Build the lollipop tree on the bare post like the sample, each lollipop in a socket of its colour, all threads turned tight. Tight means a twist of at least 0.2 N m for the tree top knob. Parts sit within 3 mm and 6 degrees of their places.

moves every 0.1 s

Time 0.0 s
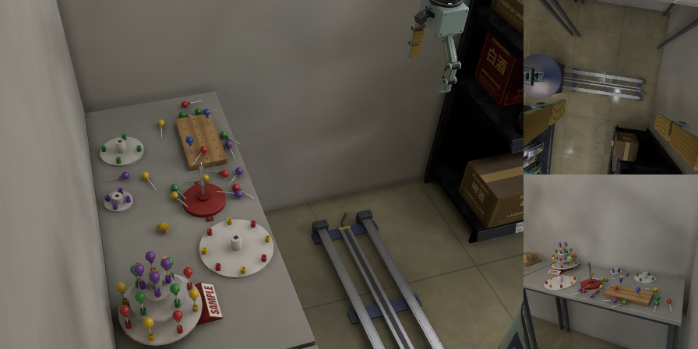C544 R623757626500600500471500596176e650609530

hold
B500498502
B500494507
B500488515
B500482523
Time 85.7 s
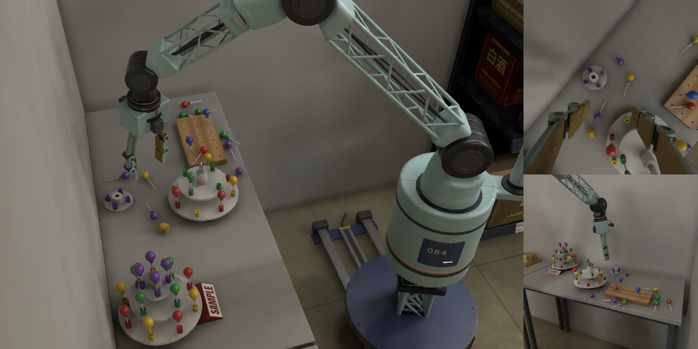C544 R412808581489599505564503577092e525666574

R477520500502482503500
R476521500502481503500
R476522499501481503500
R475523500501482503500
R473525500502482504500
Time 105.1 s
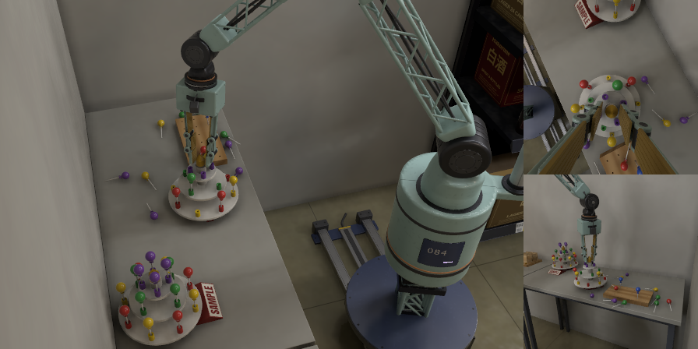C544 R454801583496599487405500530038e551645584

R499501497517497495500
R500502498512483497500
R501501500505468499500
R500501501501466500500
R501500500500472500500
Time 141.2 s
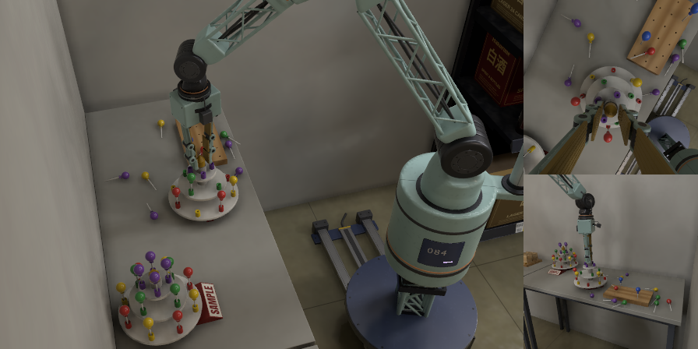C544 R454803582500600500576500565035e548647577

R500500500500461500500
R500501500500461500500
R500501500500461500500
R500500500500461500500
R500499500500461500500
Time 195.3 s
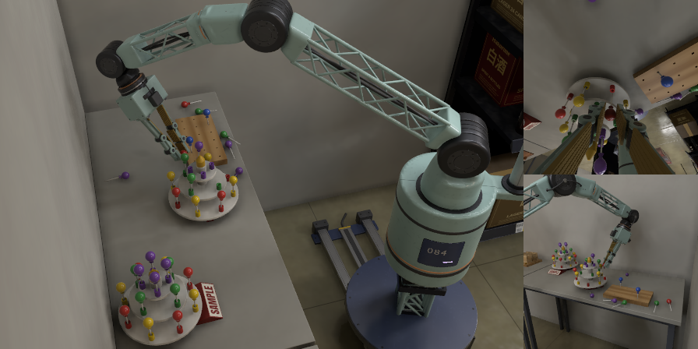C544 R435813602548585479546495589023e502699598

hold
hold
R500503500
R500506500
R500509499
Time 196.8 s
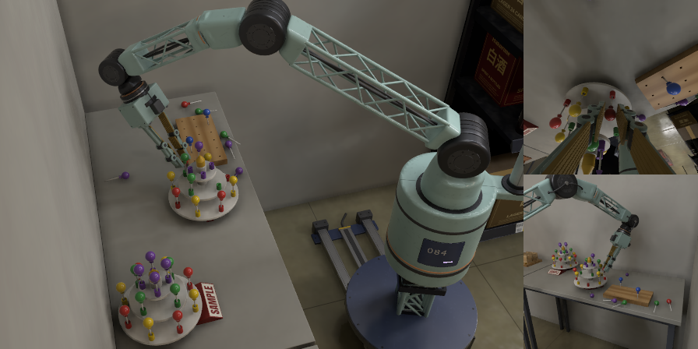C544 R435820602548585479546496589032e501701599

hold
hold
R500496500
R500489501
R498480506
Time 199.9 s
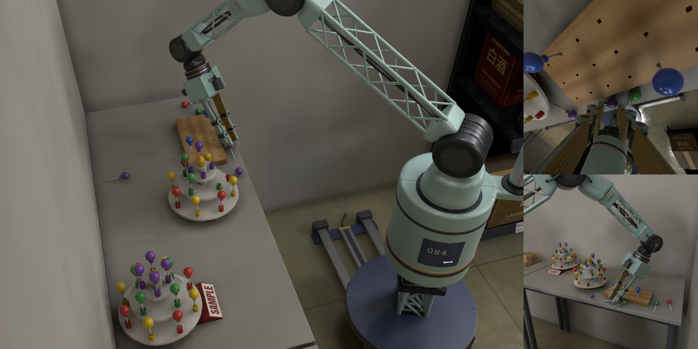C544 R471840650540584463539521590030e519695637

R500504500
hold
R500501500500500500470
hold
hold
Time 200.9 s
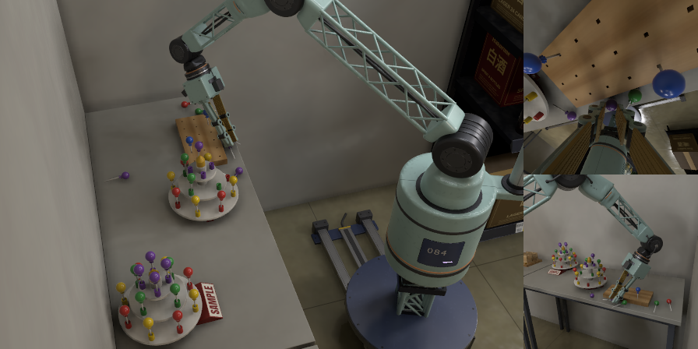C544 R471840650540584463539521590024e519696637

R500479492503499502500
R499471483508499504500
R497468474513498506500
R497470470515497508500
R498473469516497508500
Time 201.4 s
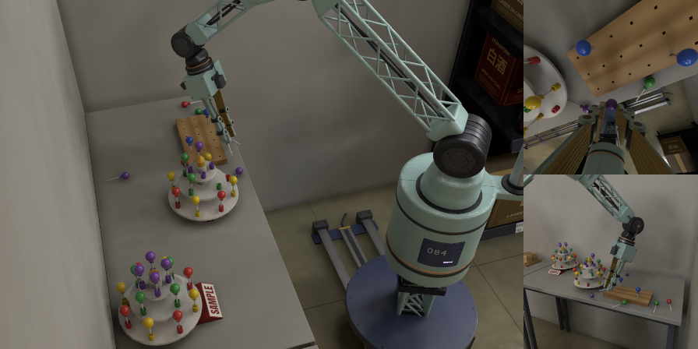C544 R470825638531593482534507594024e528675621

R498475472516498508500
R498477473515498508500
R498478474515497508500
R498478475516497508500
R498479476516498508500
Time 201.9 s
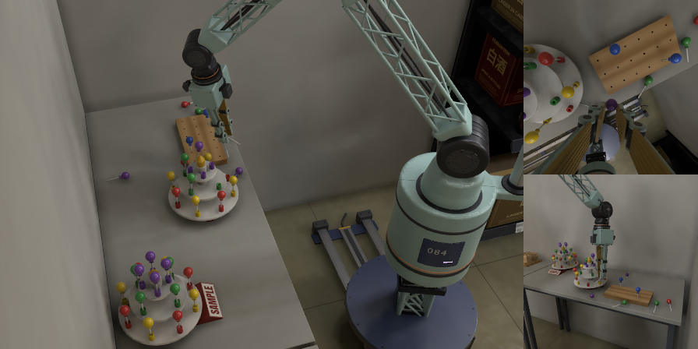C544 R470813623515598512531483594024e542653596

R498480476515498508500
R499481475515498508500
R499481476516498507500
R499481476516498507500
R498482476516498508500
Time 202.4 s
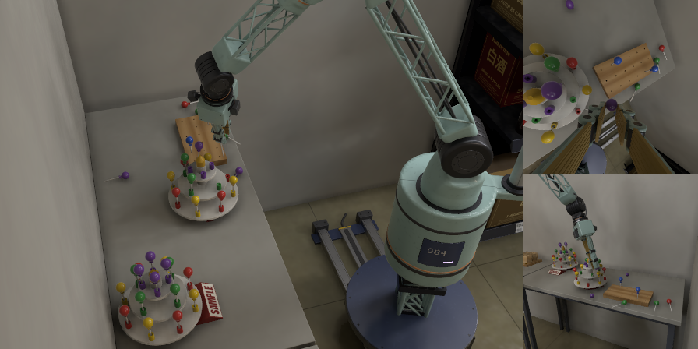C544 R469802610499591541532461587024e553643575

R499482475516498508500
R499482474516498507500
R498482473516498507500
R497481472516498508500
R498481470516498508500
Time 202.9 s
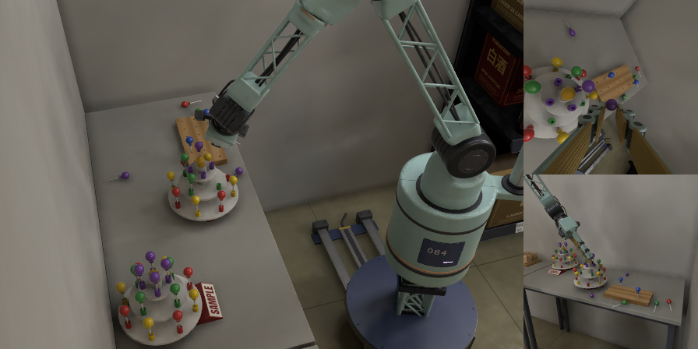C544 R468792595483574565536443574024e558641557

R497482468516498508500
R497485467515498507500
R498494473511499505500
R498502481507499503500
R498507491504500501500
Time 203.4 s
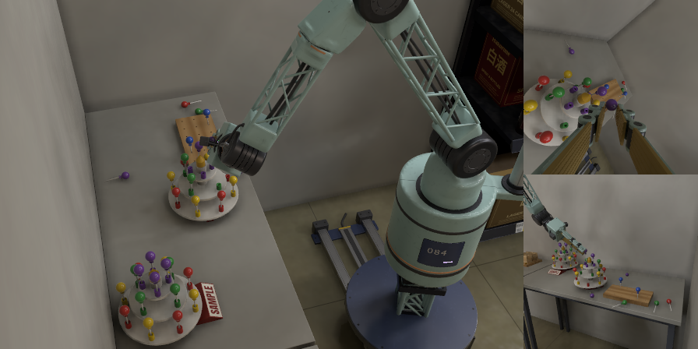C544 R467787581474557578540433562024e556645540

R500507498
hold
hold
hold
hold
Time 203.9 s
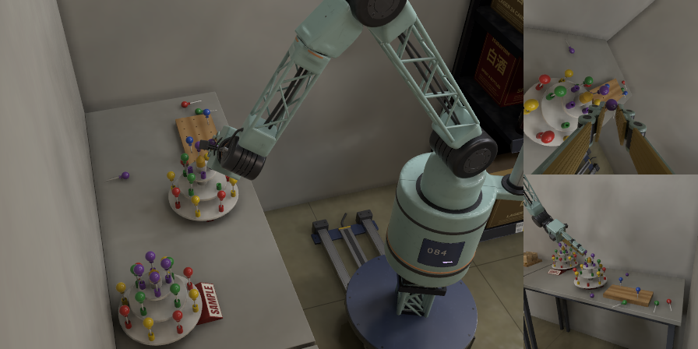C544 R467789581474557578540432562024e554646539

R500504499
R500508499
R500509500
R501509500
R500510500
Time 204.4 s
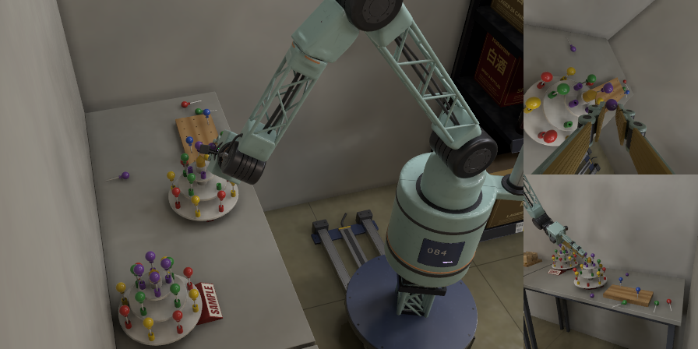C544 R467793580474556579540432562024e552648538

R500510500
R500508500
R500506500
hold
hold
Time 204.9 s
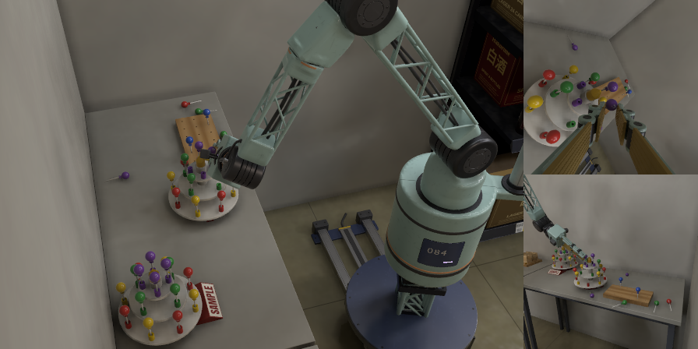C544 R467796580474556579540432562024e549650537

hold
R500501500500500500510
hold
hold
R500500500
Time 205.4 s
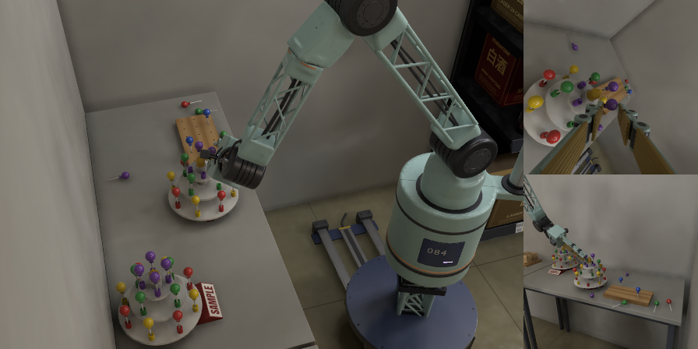C544 R467796580474556579540432562034e549650537

R501498498
R502496494
R508491491499500500500
R518487490496500498500
R526490502493500496500
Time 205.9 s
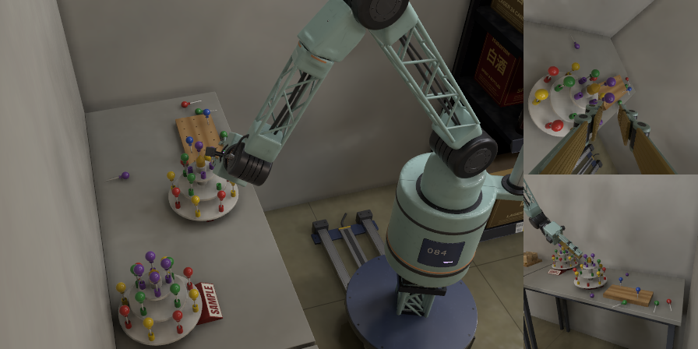C544 R472792577475560576539434564034e555646537

R528502523489500494500
R524513538487500493496
R519516543486499492500
R512518541485499492500
R509518540485500492500
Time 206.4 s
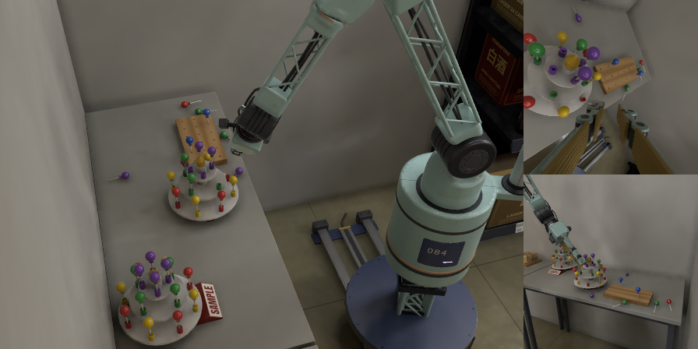C544 R483800597483579559530447579030e564637556

R505518538485500492500
R503519537486500492500
R501519537486499492500
R500519536486499492500
R498518537486499493500
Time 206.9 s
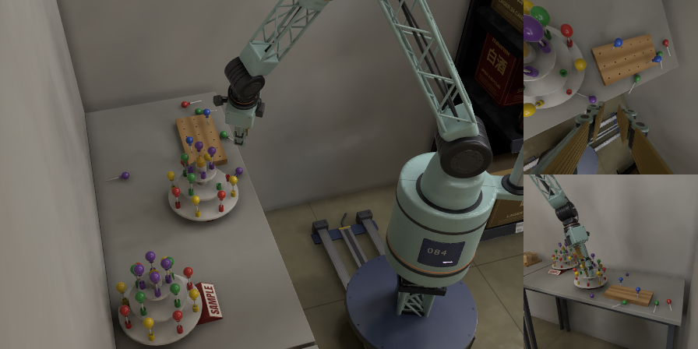C544 R483810618496593535522466591030e561639578

R496519536486499493500
R495520537487499493500
R493521538486499493500
R491522541486499492500
R488524543486499492500
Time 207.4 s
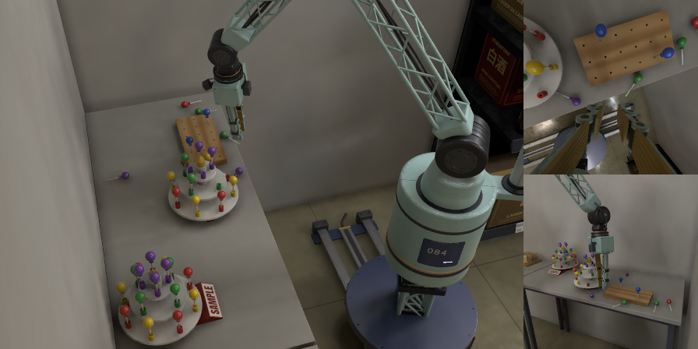C544 R479822639511599508518490598030e548650602

R486525542486499493500
R484524541487499494500
R482522538489499495500
R483519531492499496500
R486514521495500498500
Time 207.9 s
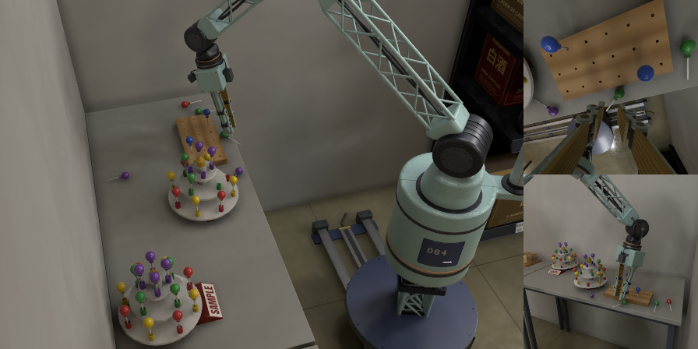C544 R470833659523596486516511598030e532674628

R490510512498500499500
R494507506
R497504502501499500500
R500501500
hold
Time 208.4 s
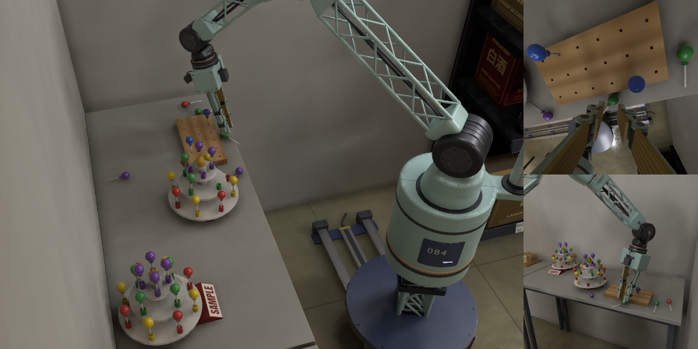C544 R468836662525596484516512598030e528680632

R500500500
hold
R500503500
R500509500
R499513500
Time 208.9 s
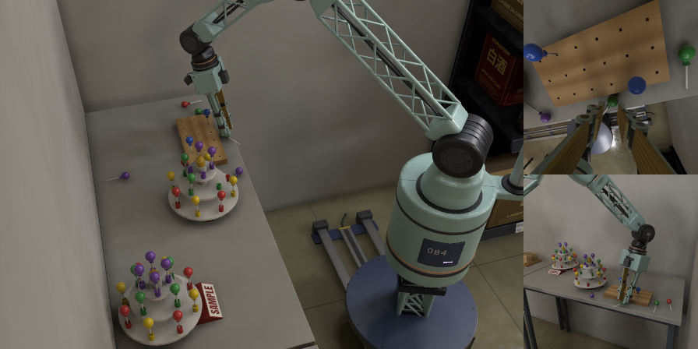C544 R468838662524596485516511598030e527681632

R499512500
R500508500500501501500
R501505501
R500503501
hold
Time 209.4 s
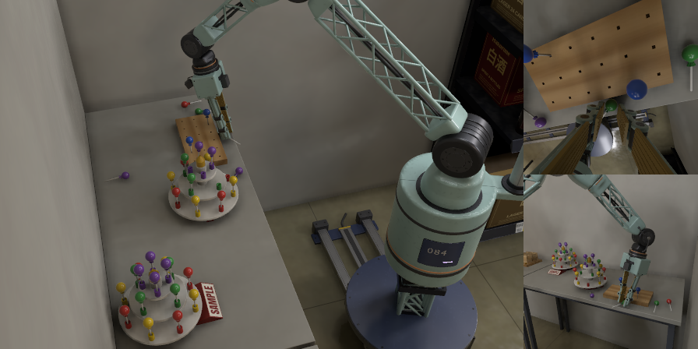C544 R468842662524596485516512598030e526683633

hold
R500500500500500500470
hold
hold
hold
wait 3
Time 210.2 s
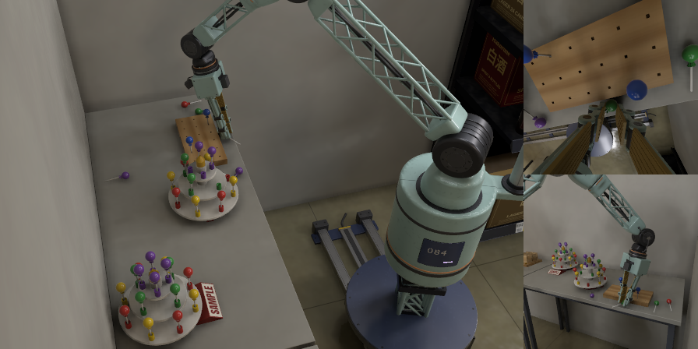C544 R468842662524596485516512598023e526683633

hold
hold
hold
R500495500
R501488499
R502475498502501502500
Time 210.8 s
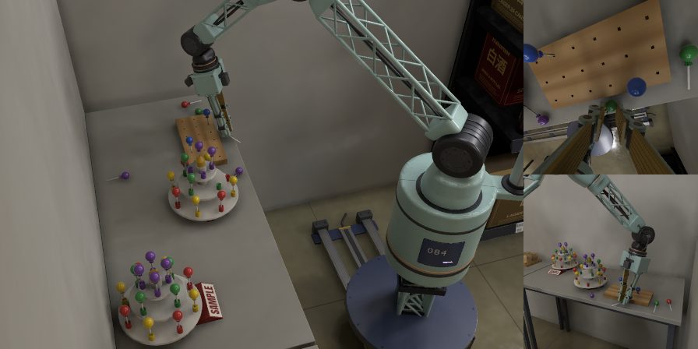C544 R468838662523596485517511598023e527682633

R504465496504502503500
R510462488506502506500
R515467481508503508500
R518469475509505509500
R517472470510505509500
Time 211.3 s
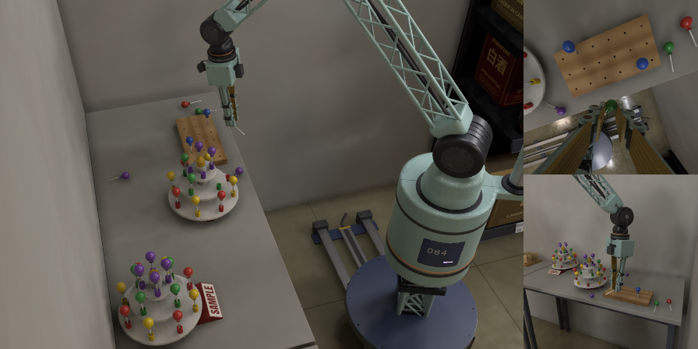C544 R475820653507600498523500597023e544658619

R516476466511505509500
R515479464511506510500
R513482465511505510500
R510485468510505509500
R507488471508505508500
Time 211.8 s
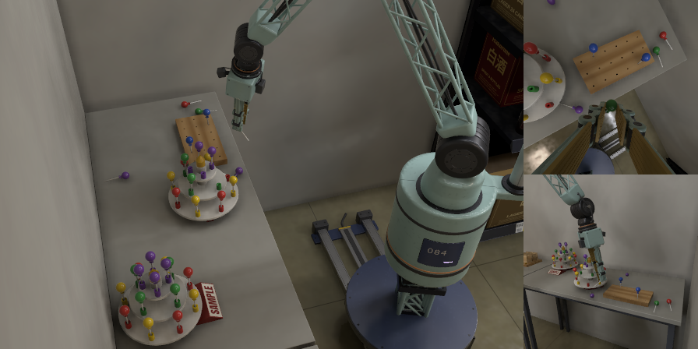C544 R482810634488597520534485593023e564639596

R505491475507504507500
R504492477506504507500
R503493479506504506500
R502494480505503505500
R501495480505503505500
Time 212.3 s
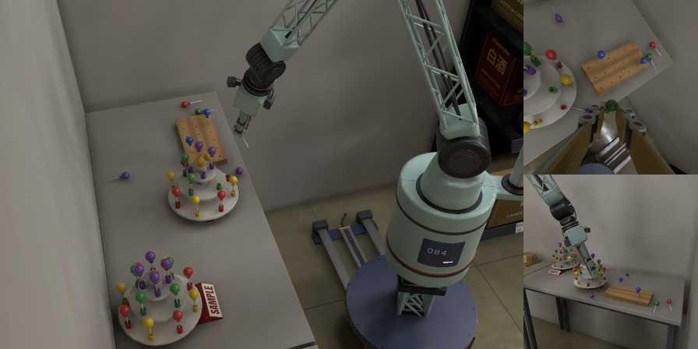C544 R484806622478592533542479588023e572633584

R502495480506503506500
R501494478507503507500
R500495477507503507500
R500495474508504507500
R498494471509505508500
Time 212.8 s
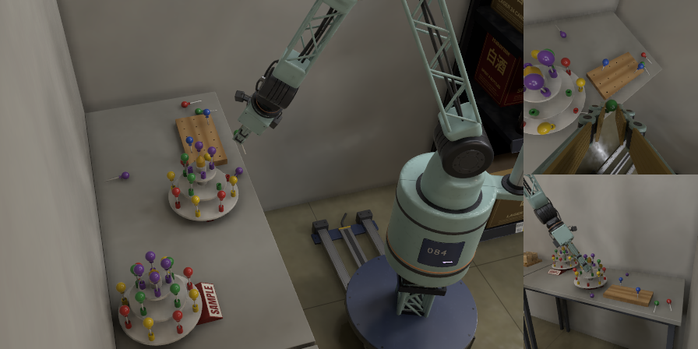C544 R484802608468583547551473582023e573632572

R496494468509505510500
R495495467509505510500
R493495465510505510500
R490496462511505510500
R487498461511505510500
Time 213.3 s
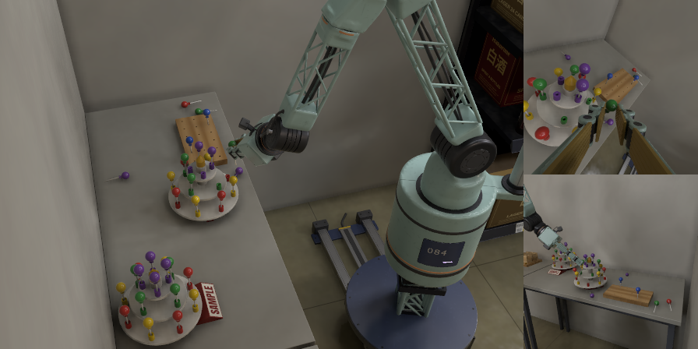C544 R480799589459565564564470571023e566637552

R483500461510505510500
R480502462509505510500
R482505469508504508500
R486508480506502505500
R491509491503500503500
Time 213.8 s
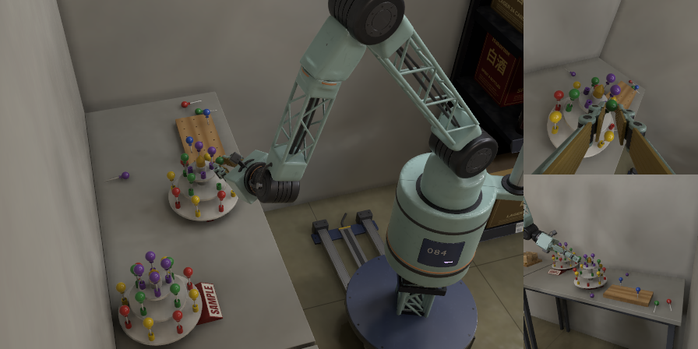C544 R471801572456549576573470562023e552651529

R497508498
R500505501
hold
hold
R500503501
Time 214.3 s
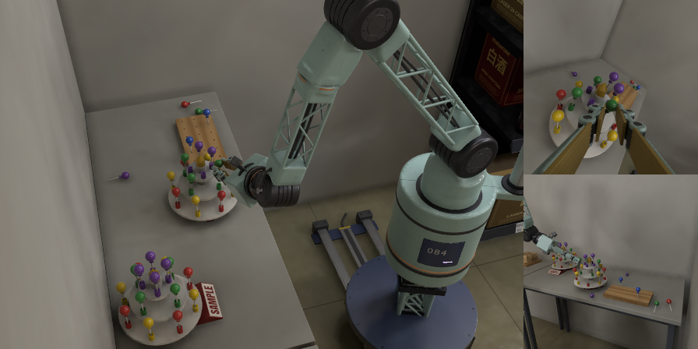C544 R471803572455549575573470562023e549653528

R500507501
R500509501
R501509500
R500509500
R500509500
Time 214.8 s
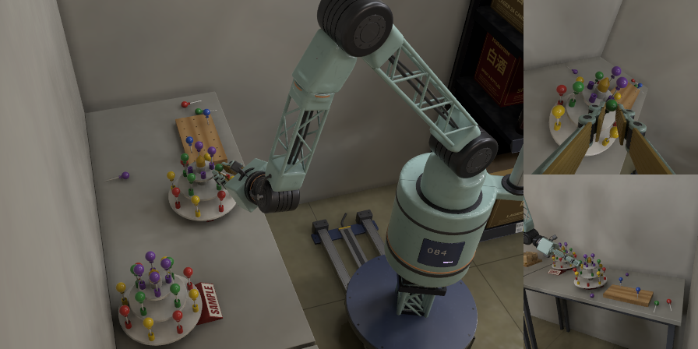C544 R471808572455548575573470562023e546656526

R500508500
R500506499
R500504500
hold
hold
R500501500500500500511
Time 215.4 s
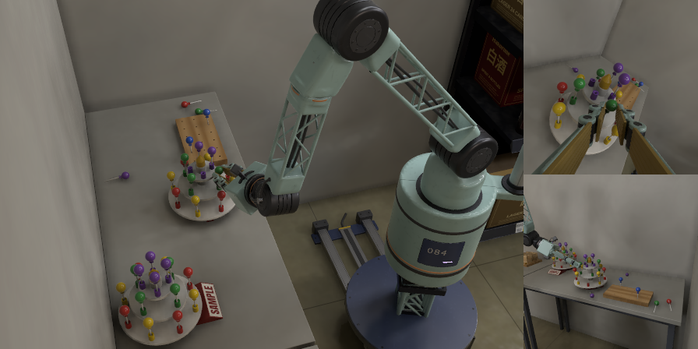C544 R471810572455548575573470562023e544658525

hold
hold
hold
R501497499
R502493497
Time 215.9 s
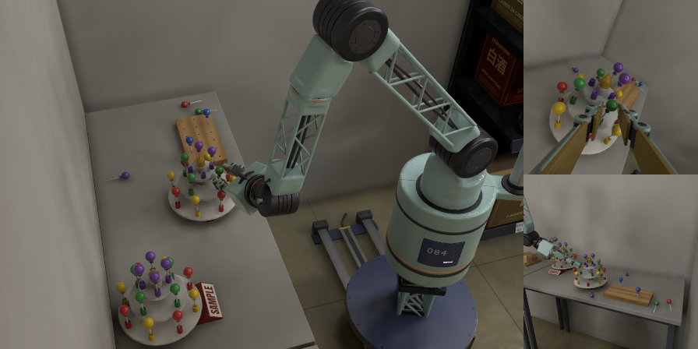C544 R471810572455548575573470562034e544658525

R505484493500501500500
R508474489499502500500
R512467497498505500495
R515466516497509501500
R513472535496512502500
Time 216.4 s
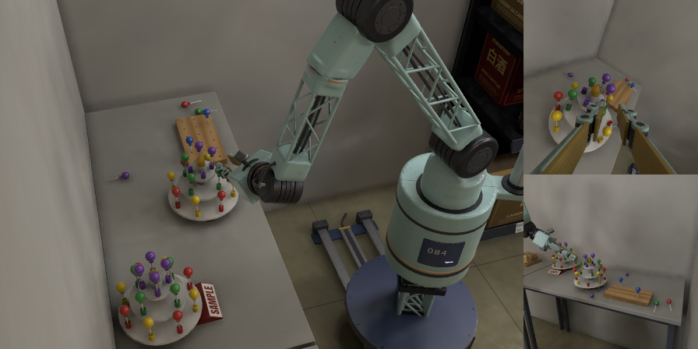C544 R476796572460550577577473558029e556647530

R510480547496514502500
R504489552496515502500
R500495553496515502500
R497498553496516502500
R495501553496517503500
